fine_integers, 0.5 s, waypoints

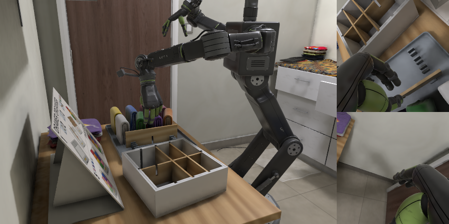R 364 -188 425, 0 0 -100, 100 0 0, 96, tips 15 -12 123, 21 106 124, 4 106 125, -13 107 122, -28 104 102. L 524 316 119, 8 -26 -96, 29 -92 27, 14, tips 14 -32 125, 23 -60 125, 6 -61 126, -10 -41 66, -21 -39 59. Base. Camera 507 1311 488, -7 -94 -32, -100 7 0
36396,-18844,42463,-22208,-22203,26,9600,1495,-1204,12306,2111,10565,12424,395,10633,12532,-1254,10669,12163,-2815,10436,10223,52390,31649,11868,28398,4323,589,1358,1442,-3235,12463,2345,-6048,12520,572,-6137,12573,-1014,-4053,6571,-2123,-3921,5933,0,0,0

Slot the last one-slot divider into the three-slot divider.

36352,-18797,42477,-22210,-22206,19,9600,1492,-1200,12307,2112,10562,12425,393,10631,12533,-1256,10666,12164,-2816,10434,10224,52537,31247,11471,28268,4581,610,1350,1451,-3236,12418,2323,-6068,12559,573,-6131,12575,-1018,-4051,6543,-2130,-3927,5889,0,1,1
